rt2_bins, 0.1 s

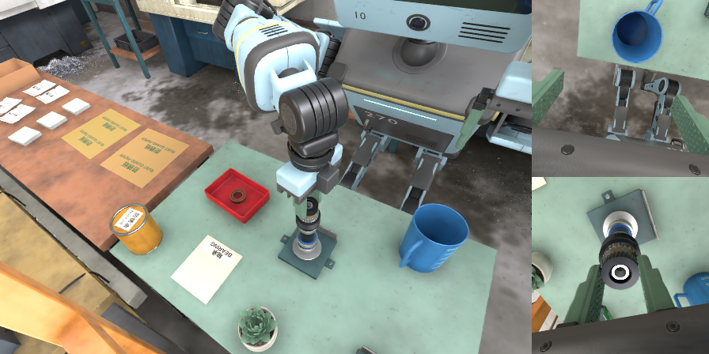R 548 -39 193, 0 0 -100, -99 13 0, 35. L 384 200 306, 0 0 -100, 0 -100 0, 110. Base. Camera 823 114 625, -49 -45 -74, -59 80 -9

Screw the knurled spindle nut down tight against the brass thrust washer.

0 128 128 128 128 128 128 254 128 128 128 128 128 128 0 128 128 128
